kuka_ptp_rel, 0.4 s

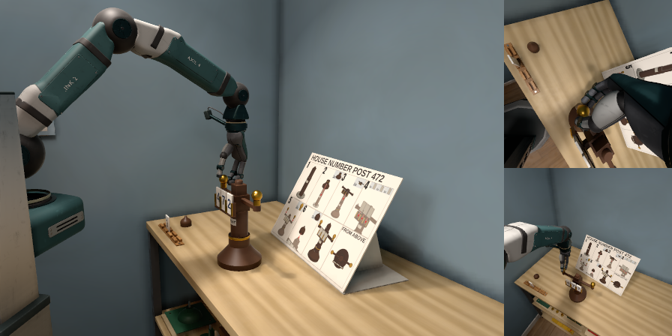R joints 44 35 85 60 -13, 435 -352 1040, -52 32 -80, 68 -42 -60, 30, tips 15 24 124, 24 69 125, 7 69 125. Torso joints 679. Base. Camera -612 -610 1278, 97 16 -19, 17 -99 0

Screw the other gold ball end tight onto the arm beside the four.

PTP_REL {A1 -3.32, A2 -1.59, A3 2.75, A4 -1.26, A5 -44.86}
GRIP(29.7)
